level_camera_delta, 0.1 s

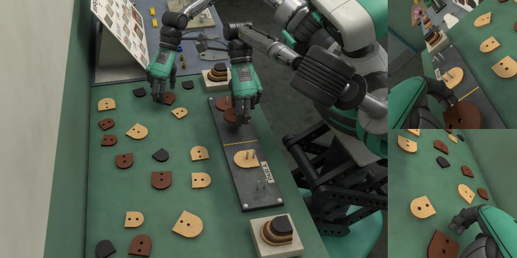R -98 737 895, -1 100 -1, -42 -1 -91, 67, tips 15 6 125, 23 88 126, 6 88 126, -10 40 66, -22 39 59. L 112 690 746, 0 100 -2, -18 2 98, 56, tips 14 -9 124, 24 -80 126, 7 -80 126, -10 -41 61, -21 -40 55. Camera 1624, -1 71 70, 100 1 0

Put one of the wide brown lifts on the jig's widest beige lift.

R501510500500500500492t500503500i500496500m500495500r499500499l500500499 L500506501499501501485t500494500i500503499m500502499r500499499l501500500
